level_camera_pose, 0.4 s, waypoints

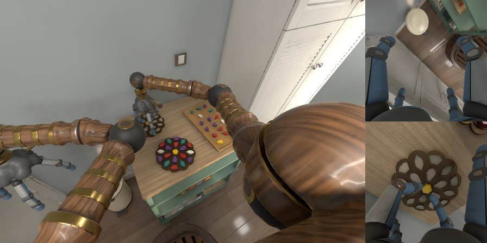R -226 657 648, 0 100 0, -90 0 -43, 33, tips 0 -26 179, 142 0 161, 0 26 179, -142 0 161. L -579 590 225, 0 100 0, 85 0 53, 195, tips 0 110 179, 110 0 179, 0 -110 179, -110 0 179. Base. Head -32 46. Camera 709, 0 72 69, 100 0 0
R443664412500600500410500457033t500500500i500500500m500500500r500500500 L355647306500600500585500553195t500500500i500500500m500500500r500500500 B500500500 E500500

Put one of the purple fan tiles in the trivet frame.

R484662406500600500407500464031t500501500i504500497m500499500r496500497
